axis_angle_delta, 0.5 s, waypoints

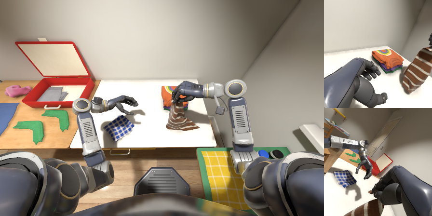R 432 -62 1029, 13 50 -85, 22 82 52, 0, tips 12 43 124, 21 47 125, 2 49 126, -12 47 122, -28 49 110. L 458 162 927, -15 -74 -65, -96 26 -7, 47, tips 15 -16 124, 21 -78 125, 4 -78 126, -12 -78 122, -28 -80 109. Base. Head 0 54. Camera 106 0 1430, 58 0 -81, 0 -100 0

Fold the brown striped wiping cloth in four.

right position: 1.5 1.5 4.2; rotation: 0.70 -0.22 0.68 3.0; thumb: 0.7 3.7 -2.1; index: -0.3 -2.0 -1.1; middle: 0.3 -1.2 -0.6; ring: 0.0 0.0 0.0; little: 0.0 0.1 -0.1
left position: 0.3 0.1 -0.5; rotation: -0.90 0.35 0.26 10.3; gripper: 4.7; thumb: 0.0 0.0 0.1; index: 0.0 0.0 0.1; middle: 0.0 0.0 0.0; ring: 0.0 0.0 0.0; little: 0.0 0.0 0.0
base: 0.0 0.0 0.0
head: 0.1 0.0
